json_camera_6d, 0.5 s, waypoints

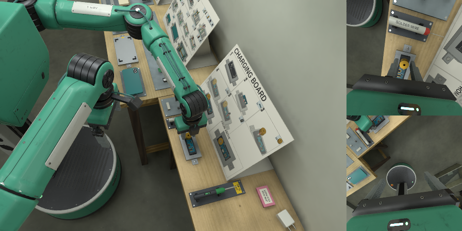R -173 26 670, -2 54 84, -13 83 -54, 110. L 59 76 943, -4 54 84, 95 -25 20, 33. Base. Camera 876, 2 -54 -84
{"right": {"position": [-0.173, 0.026, 0.670], "rotation": [0.991, 0.122, -0.059, -0.134, 0.831, -0.540], "gripper": 0.110}, "left": {"position": [0.059, 0.076, 0.943], "rotation": [-0.320, -0.803, 0.504, 0.947, -0.251, 0.201], "gripper": 0.033}, "base": [0.000, 0.000, 0.000]}

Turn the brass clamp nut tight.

{"right": {"position": [-0.173, 0.027, 0.670], "rotation": [0.991, 0.122, -0.059, -0.134, 0.830, -0.541], "gripper": 0.110}, "left": {"position": [0.060, 0.077, 0.943], "rotation": [-0.988, -0.145, 0.058, 0.153, -0.821, 0.550], "gripper": 0.032}, "base": [0.000, 0.000, 0.000]}
